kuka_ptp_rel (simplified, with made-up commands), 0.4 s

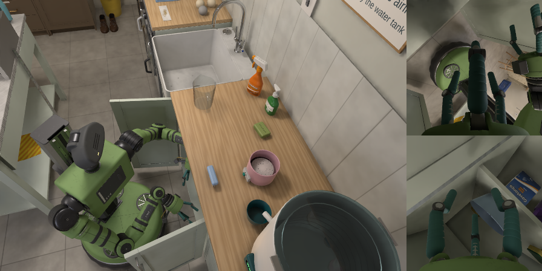R joints 41 -4 -81 99 -14 -96 -19, 466 132 605, 82 9 -56, -55 -13 -83, 72. L joints -15 47 23 119 -91 92 -124, 352 291 602, 18 -61 -77, 61 -55 57, 72. Torso joints 440. Camera 684 -251 1969, -25 52 -82, 87 49 4

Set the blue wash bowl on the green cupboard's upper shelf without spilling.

R: PTP_REL {A1 -0.73, A2 0.91, A3 -0.32, A4 2.11, A5 -0.80, A6 -1.63, A7 0.40}
R: GRIP(83.7)
L: PTP_REL {A1 -2.72, A2 -1.21, A3 1.43, A4 3.12, A5 0.12, A6 -0.11, A7 0.56}
L: GRIP(84.3)
